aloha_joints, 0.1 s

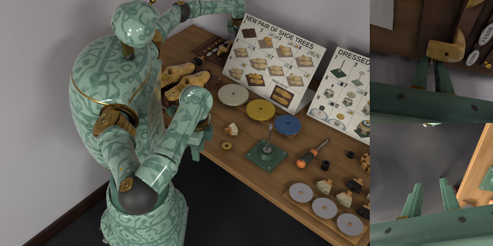R joints 127 64 -88 134 -106 126 -139, 325 -248 1118, 0 0 -100, 21 98 -1, 30. L joints 71 78 -69 56 111 -89 57, 432 699 901, 9 10 -99, -80 60 -1, 13. Torso joints 304. Base. Camera 432 -978 1982, -13 70 -71, 99 13 -6
[1.234, 1.356, -1.196, 0.981, 1.938, -1.559, 1.003, 0.12, 2.209, 1.112, -1.537, 2.336, -1.852, 2.192, -2.425, 0.27, 0.304, 0.000, 0.000, 0.000]

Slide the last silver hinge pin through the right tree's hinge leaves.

[1.228, 1.353, -1.197, 0.978, 1.935, -1.549, 0.998, 0.12, 2.209, 1.113, -1.537, 2.336, -1.852, 2.192, -2.425, 0.27, 0.304, 0.000, 0.000, 0.000]
